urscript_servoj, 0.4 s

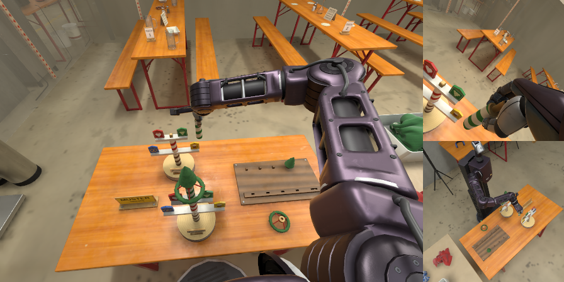R joints 96 40 -108 105 51 -70 89, 564 -140 367, 2 0 -100, 97 -22 2, 16, tips 12 25 104, 20 55 105, 5 52 104, -8 36 47, -18 35 43. Torso joints 780. Base. Head -20 50. Camera 124 -29 797, 60 -22 -77, -34 -94 0
servoj([1.6725, 0.7067, -1.8813, 1.8262, 0.8880, -1.2192, 1.5466])
rq_move(204)
set_thumb([0.012, 0.025, 0.104])
set_index([0.020, 0.055, 0.105])
set_middle([0.005, 0.052, 0.104])
set_ring([-0.008, 0.036, 0.047])
set_little([-0.018, 0.035, 0.043])
set_torso([0.780])
set_base([0.000, 0.000, 0.0000])
set_head([-0.3480, 0.8728])

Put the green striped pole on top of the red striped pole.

servoj([1.7557, 0.4200, -1.8814, 1.5094, 1.0648, -1.1909, 1.4680])
rq_move(253)
set_thumb([0.014, 0.044, 0.097])
set_index([0.018, 0.043, 0.101])
set_middle([0.005, 0.045, 0.101])
set_ring([-0.009, 0.037, 0.047])
set_little([-0.018, 0.034, 0.043])
set_base([0.000, 0.000, -0.0005])
set_head([-0.3491, 0.8732])
